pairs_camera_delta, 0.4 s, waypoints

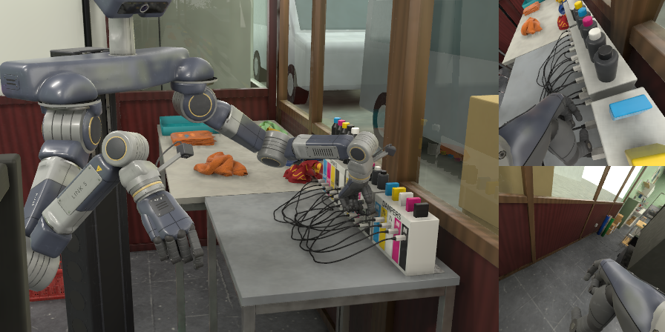R -110 174 1055, 22 89 40, 52 24 -82, 36, tips 15 12 111, 15 82 113, 7 44 74, -10 40 66, -21 39 60. L 336 146 1661, 31 95 8, 37 -4 -93, 8, tips 18 -31 106, 18 -63 108, 6 -44 72, -10 -39 65, -21 -39 59. Base. Camera 692, 0 -96 -28

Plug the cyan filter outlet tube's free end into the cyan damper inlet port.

R: position x=+0 y=+0 z=+0 grip=+1 thumb thumb_x=+0 thumb_y=+0 thumb_z=+0 index index_x=+0 index_y=+0 index_z=+0 middle middle_x=+0 middle_y=+0 middle_z=-1 little little_x=+0 little_y=+0 little_z=+0 | L: position x=-11 y=-14 z=-5 rotation rx=+0.0 ry=+0.5 rz=+0.2 thumb thumb_x=+0 thumb_y=+0 thumb_z=+0 index index_x=+0 index_y=+0 index_z=+0 middle middle_x=+0 middle_y=+0 middle_z=+1 ring ring_x=+0 ring_y=-1 ring_z=+0 little little_x=+0 little_y=+0 little_z=+0
